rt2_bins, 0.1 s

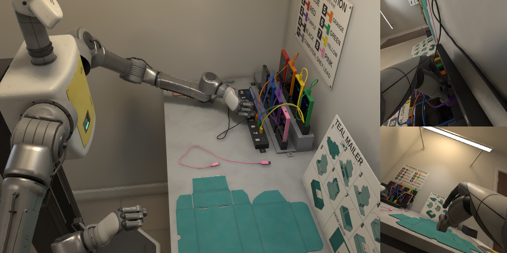R 274 -238 100, 84 31 -44, 47 -2 88, 9, tips 17 33 122, 18 68 124, 7 47 81, -11 44 71. L 735 302 47, 93 -1 -36, 0 100 -1, 1, tips 18 -38 122, 19 -64 122, 7 -49 68, -11 -46 60. Base. Camera 398 -912 1025, 4 76 -65, 100 -8 -4

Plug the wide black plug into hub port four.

0 128 128 128 128 128 128 233 128 128 128 128 128 128 128 128 128 128 128 128 128 128 126 128 130 128 255 128 128 128 128 128 128 128 128 128 128 128 128 128 128 128
